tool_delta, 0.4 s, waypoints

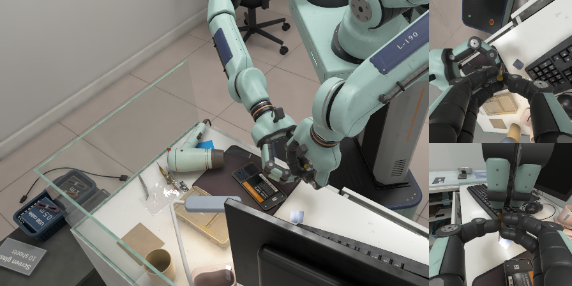R 119 768 628, 39 36 -85, -91 0 -41, 0, tips 0 -12 158, 15 10 159, -15 10 160. L 119 720 609, -15 93 33, 38 36 -85, 0, tips 0 12 176, 15 -13 179, -15 -4 176. Camera 886, -8 71 70, 99 11 0

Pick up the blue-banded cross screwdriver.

R500500500500500500501t500504497i500497499m500497498 L500500500500500500512t500506500i500495499m500489502
